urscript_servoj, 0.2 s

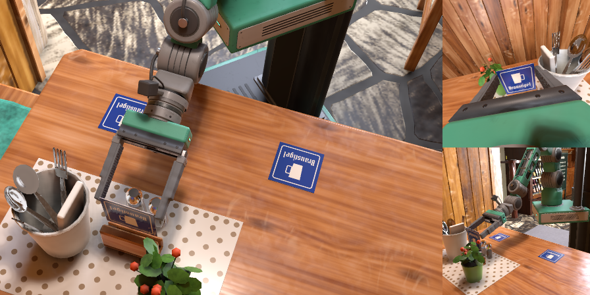R joints -46 8 45 95 1 -40 1, 511 457 145, 67 67 -32, 71 -71 0, 92. Torso joints 496. Camera 613 894 1018, -27 -46 -85, -89 45 4
servoj([-0.8026, 0.1483, 0.7941, 1.6557, 0.0252, -0.7065, 0.0223])
rq_move(41)
set_torso([0.496])

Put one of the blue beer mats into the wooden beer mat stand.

rq_move(46)
